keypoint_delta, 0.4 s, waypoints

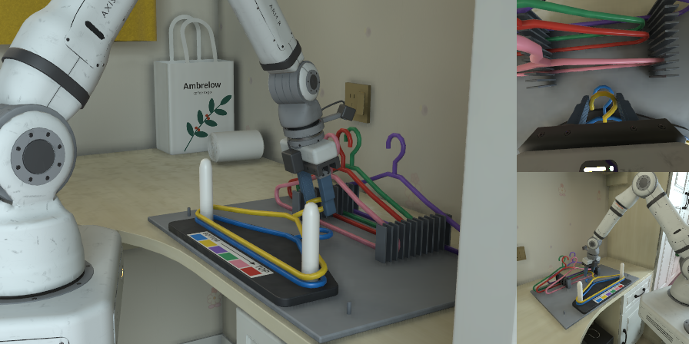R 108 330 1185, 22 97 12, 49 0 -87, 49. Base. Camera 413, 0 22 97, 100 0 0

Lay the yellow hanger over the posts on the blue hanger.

R500543500512498495502497512 B500500500
